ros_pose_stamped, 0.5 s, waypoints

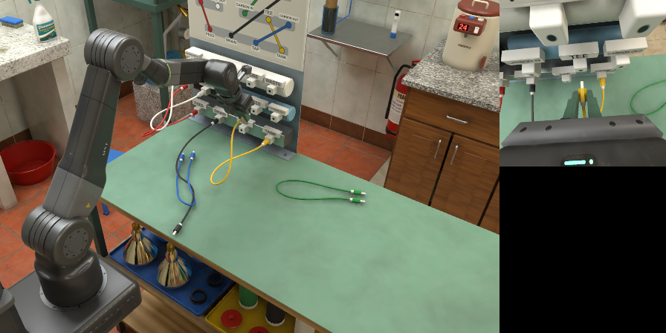R 758 -13 177, 50 0 -87, 2 -100 1, 15. Base. Camera -306 -812 979, 65 47 -60, 60 -80 2
pose: {position: {x: 0.7585, y: -0.0128, z: 0.1767}, orientation: {x: 0.966, y: 0.008, z: 0.260, w: 0.001}}
gripper: {position: 0.0146}
base: {forward: 0.0000, left: 0.0000, turn_left: 0.000}

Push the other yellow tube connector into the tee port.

pose: {position: {x: 0.7586, y: -0.0128, z: 0.1766}, orientation: {x: 0.966, y: 0.008, z: 0.259, w: 0.001}}
gripper: {position: 0.0000}
